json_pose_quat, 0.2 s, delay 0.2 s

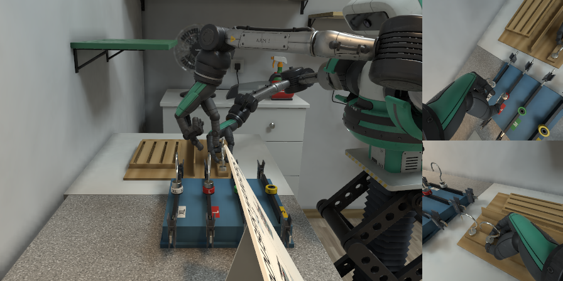R 472 -108 36, -7 57 -82, 99 12 0, 8, tips 15 30 124, 16 62 125, 6 44 72, -10 40 64, -21 39 58. L 528 190 185, -35 11 -93, -88 31 36, 12, tips 15 -28 124, 15 -66 126, 6 -44 75, -10 -40 66, -22 -40 59. Base. Camera 553 926 421, -4 -95 -30, -100 4 2
{"right": {"position": [0.472, -0.108, 0.036], "rotation": [0.223, -0.632, -0.715, -0.199], "gripper": 0.008, "thumb": [0.015, 0.030, 0.124], "index": [0.016, 0.062, 0.125], "middle": [0.006, 0.044, 0.072], "ring": [-0.010, 0.040, 0.064], "little": [-0.021, 0.039, 0.058]}, "left": {"position": [0.528, 0.190, 0.185], "rotation": [0.111, 0.567, -0.803, -0.148], "gripper": 0.012, "thumb": [0.015, -0.028, 0.124], "index": [0.015, -0.066, 0.126], "middle": [0.006, -0.044, 0.075], "ring": [-0.010, -0.040, 0.066], "little": [-0.022, -0.040, 0.059]}, "base": [0.000, 0.000, 0.000]}

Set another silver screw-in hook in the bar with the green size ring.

{"right": {"position": [0.472, -0.108, 0.041], "rotation": [0.222, -0.633, -0.714, -0.199], "gripper": 0.000, "thumb": [0.016, 0.044, 0.120], "index": [0.018, 0.049, 0.121], "middle": [0.006, 0.044, 0.067], "ring": [-0.010, 0.040, 0.060], "little": [-0.021, 0.039, 0.054]}, "left": {"rotation": [0.112, 0.566, -0.803, -0.148], "gripper": 0.006, "thumb": [0.016, -0.032, 0.123], "index": [0.016, -0.060, 0.124], "middle": [0.006, -0.044, 0.073], "little": [-0.021, -0.040, 0.059]}}
